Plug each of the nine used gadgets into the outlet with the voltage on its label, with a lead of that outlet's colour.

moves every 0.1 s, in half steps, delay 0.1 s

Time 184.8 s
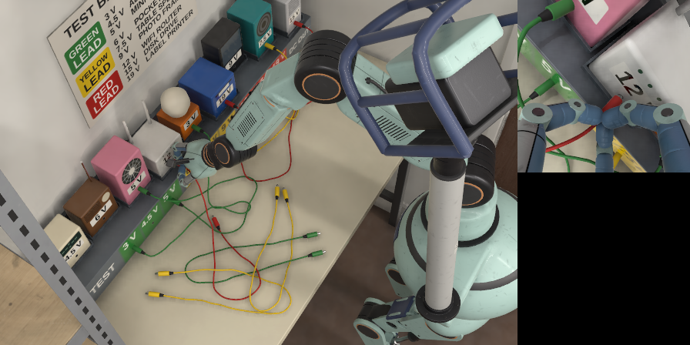C558 R429857485440574531524479595002t500490633i506503629m491506633e515739458

Rt500507496
hold
R498500501
R504500498
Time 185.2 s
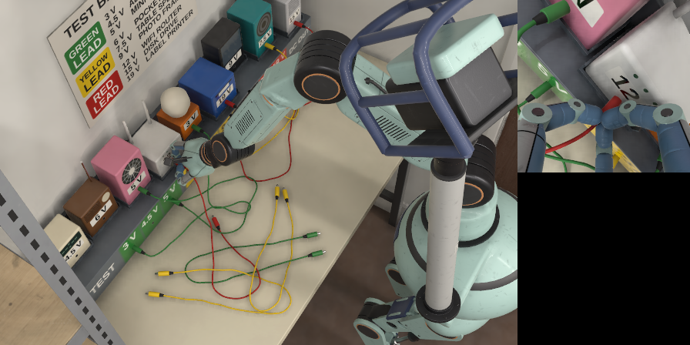C558 R428857486440574531524479595002t500490633i506503629m491506633e515740459

R504500498
Rt500506496i498499499
R502500499t500505497i499499500m506495495
hold
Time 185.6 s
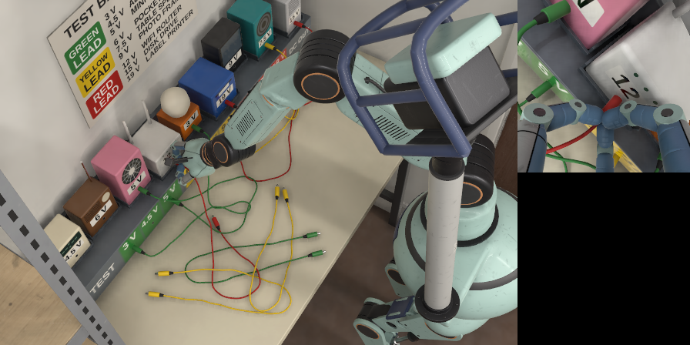C558 R429857486440573531524479595002t500491633i506504630m492507634e515739458

hold
hold
R502500499
R504502498
hold
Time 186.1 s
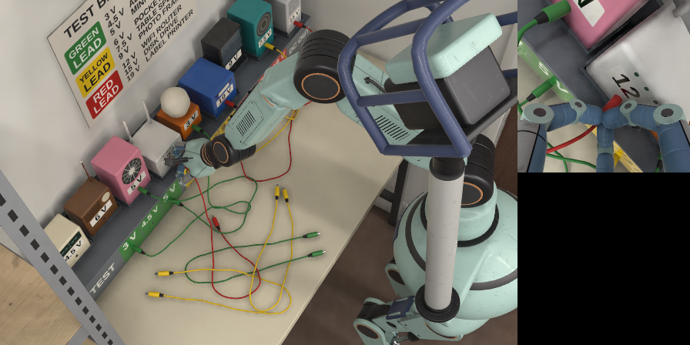C558 R429857486440573531524479595002t500491633i506504630m492507634e515739458

Ri498498498m507494494
Rt500506496i497498498m508493494
Rt500507495m509493493
Rt500506496
Rt500502497i500500499m504495495
Rt500494499i506503502m496500498
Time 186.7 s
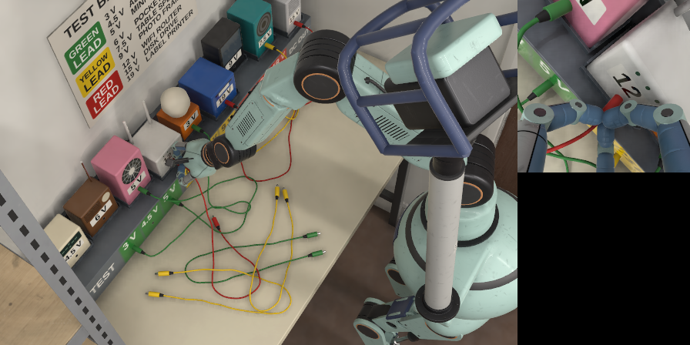C558 R429857486440573531524479595002t500491633i506504630m492507634e515739458

Rt500490500i510506503m492502499
Rt500490500m491503500
Rt500494500i508504502
Rt500498500i503502501
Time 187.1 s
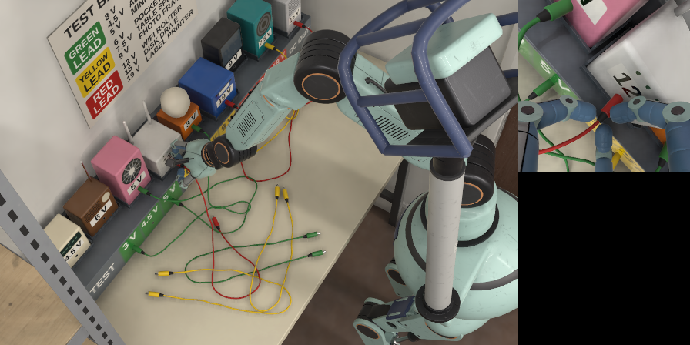C558 R429857486440573531524479595019t500481633i514509632m485509633e515739458

hold
Ri501500500
R502498499
R505496496
R508492494
R512484492
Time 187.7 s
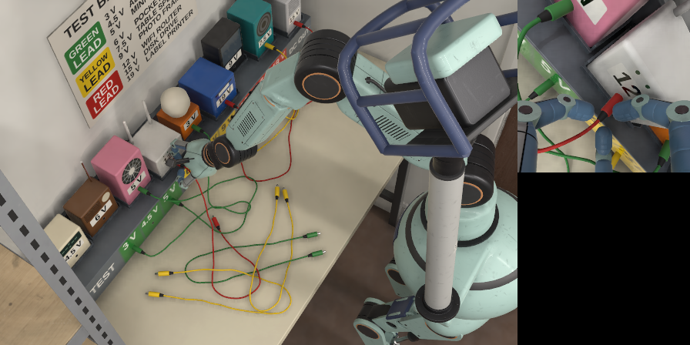C558 R430857485440573531524479595023t500480633i517509632m483510633e516738458

R519470489
R525464483
R533470471499504498500
R543480460500510496500
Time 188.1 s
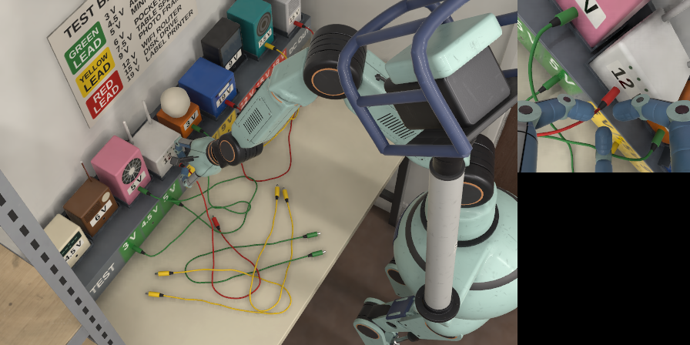C558 R434851483440573531524479595023t500480633i517509632m483510633e520734456

R548486448498518492500
R549490441497526488500
R546500434498530486500
R536514432497532484500
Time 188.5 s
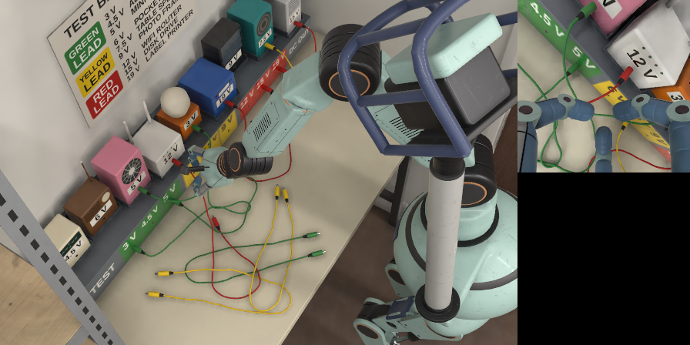C558 R444847472448577537535479591023t500480633i517509632m483510633e525727449

R523526432495532485500
R515534433493532486500
R509546440491532486500
R506558448492530488500
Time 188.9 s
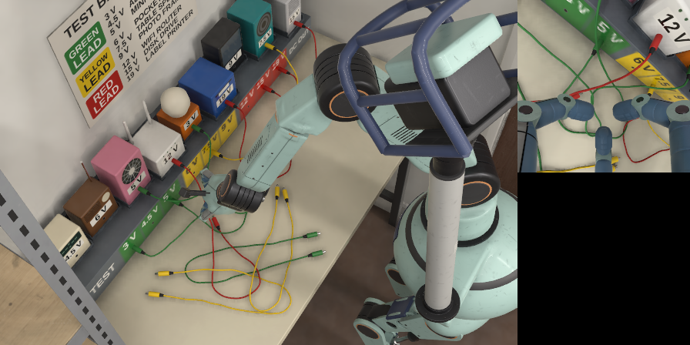C558 R451853456469584545555477580023t500480633i517509632m483510633e519732438

R503568465493528490500
R500570482493524490500
R498562496495516494500
R499548503496510497500
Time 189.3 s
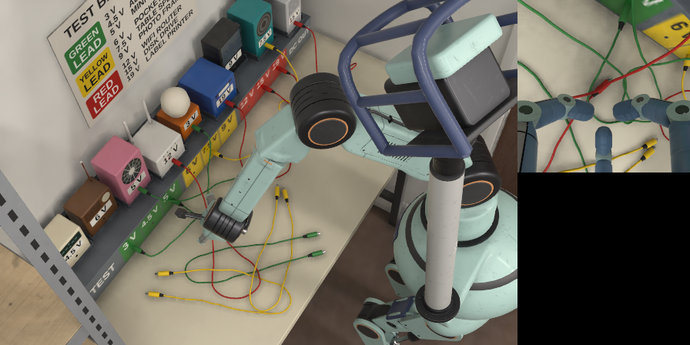C558 R452866449483587546567476570023t500480633i517509632m483510633e511741434

R499526503
hold
R500500500
hold
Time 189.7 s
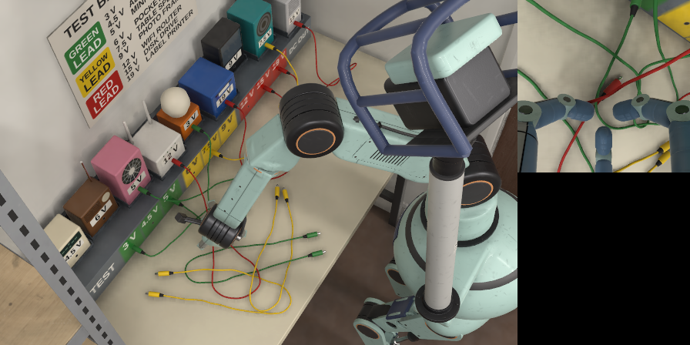C558 R452873449486588545570477567023t500480633i517509632m483510633e507746434

R500502504
R494510520
R491520537
R489524543
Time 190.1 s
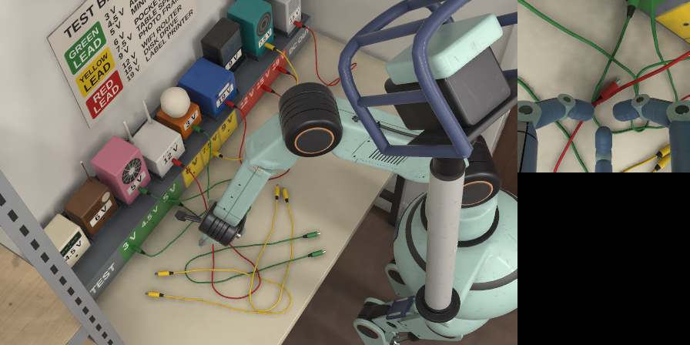C558 R451874452486588545570477567023t500480633i517509632m483510633e507747435

R492526539
R495526522
R498526505
R500522500
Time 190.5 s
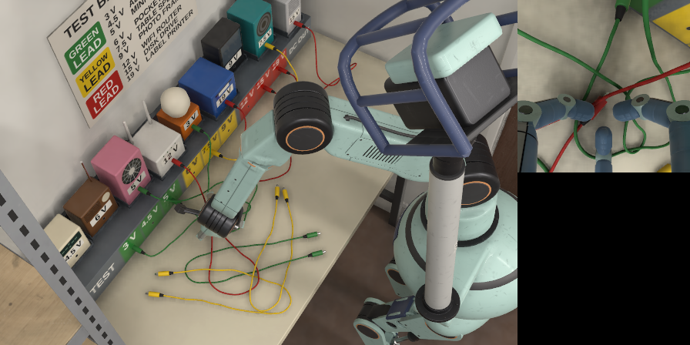C558 R449880459486588545570477568023t500481633i517509632m483510633e504751439

R501514497
R504510494t500499501
R507508488
R508508485t500497503
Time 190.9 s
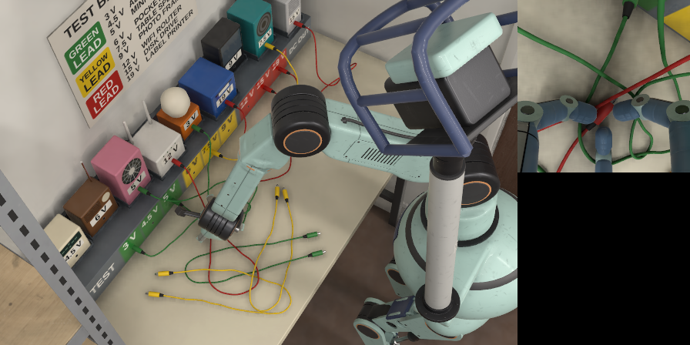C558 R449882458486588545570477567021t500484630i517509632m483510633e503753439

R508506485t500496504
R506508488t500494504
R504510494t500493505
Rt500492505
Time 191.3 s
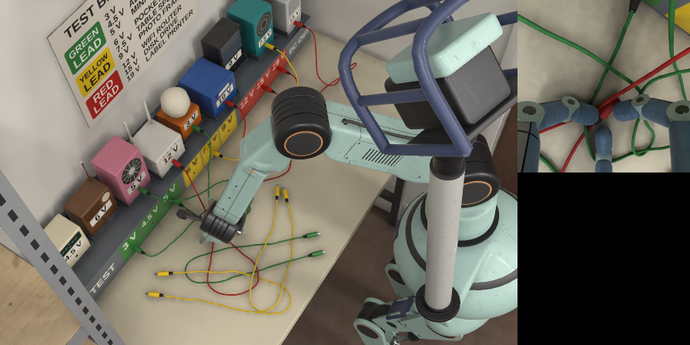C558 R450882457486588545570477567020t500485630i517509632m483510633e503753438

R503510496t500499504i496498500m504497500
Rt500501503
Rt500501503i496498500m504497500
Rt500501503i496498500m505497500
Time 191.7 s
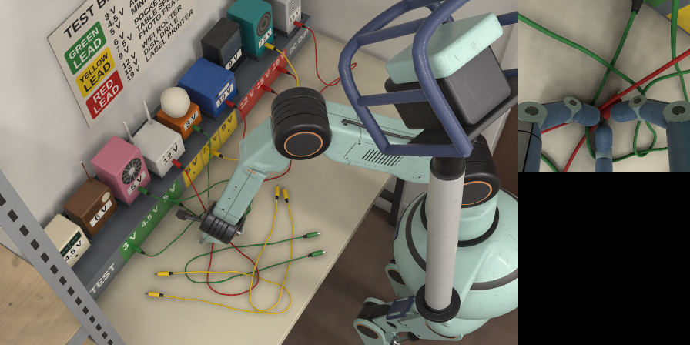C558 R449882456485588545570478568014t500487630i514508633m486508633e503753437

Rt500501503i496498500
Ri496498500m501500500
Rt500502502i495497500m499500499
Rt500503502m499500499
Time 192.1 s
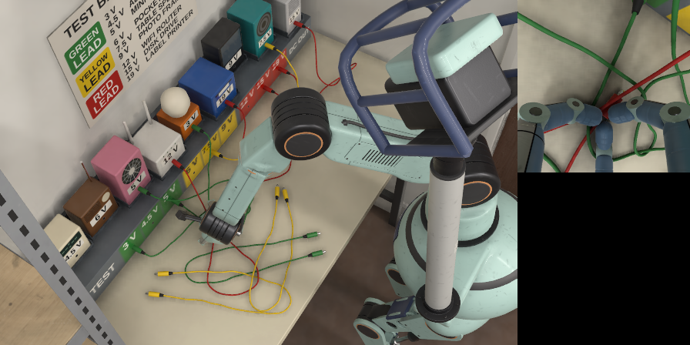C558 R450882456485588545570478568009t500489631i512507632m489507633e503753437

Rt500498501
Rt500499501i499500500m501499500
Rt500501499i497498498m504497497
Rt500504499i494497497m507496496
R506508499t500505498i493496496m508495495
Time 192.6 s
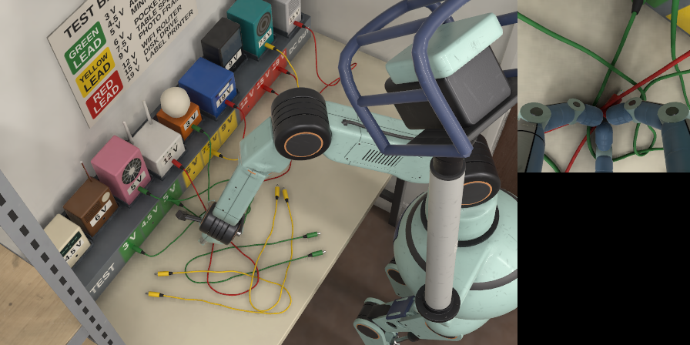C558 R450882456485588545570477568007t500490631i510506631m489507633e503753437

R506498499
R506488499
R504478500m507494494
R502472499i498499499m505494495
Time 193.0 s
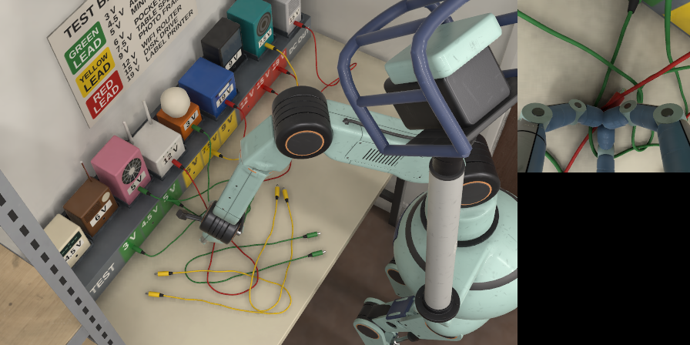C558 R450880456486588545570477568002t500491631i506503629m491508633e504752437

R500466500t500503499i499499500m503495496
R500464500
R500476500
Ri498499499m504495496
